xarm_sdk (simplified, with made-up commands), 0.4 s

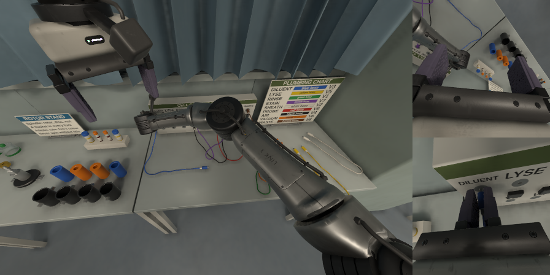R 799 -220 161, 72 -50 -49, -57 -82 0, 12. L 470 -76 477, 0 0 -100, 0 100 0, 94. Base. Camera 220 -51 604, 51 -44 -74, -65 -76 0
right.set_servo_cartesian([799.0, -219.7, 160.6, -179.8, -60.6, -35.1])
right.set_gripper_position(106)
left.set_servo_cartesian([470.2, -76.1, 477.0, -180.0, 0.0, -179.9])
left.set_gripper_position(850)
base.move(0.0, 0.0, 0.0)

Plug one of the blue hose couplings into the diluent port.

right.set_servo_cartesian([807.8, -228.8, 163.5, -180.3, -61.2, -35.2])
right.set_gripper_position(0)
left.set_servo_cartesian([470.9, -76.4, 477.4, -180.0, 0.0, -179.9])
base.move(0.1, 0.0, 0.0)
